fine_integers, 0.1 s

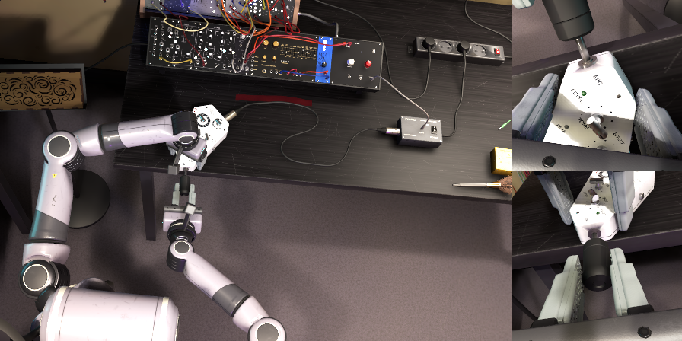R 459 252 774, 65 69 -31, 73 -68 -1, 29. L 530 323 772, 11 3 -99, -33 94 -1, 73. Camera 16 -229 2347, 36 23 -90, 73 -67 12
45937,25198,77434,-20445,-8796,-14722,2861,53014,32294,77227,-5071,29892,166,7308

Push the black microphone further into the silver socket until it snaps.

46334,25654,77430,-20451,-8796,-14722,43,52994,32321,77226,-5052,29908,161,6305
